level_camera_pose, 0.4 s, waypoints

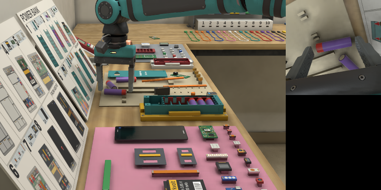R -76 359 1164, 0 100 0, -99 0 15, 78. Camera 1208, 0 31 95, 100 -1 0
R481590541500600500401500515078

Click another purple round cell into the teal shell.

R481590541500600500401500515054
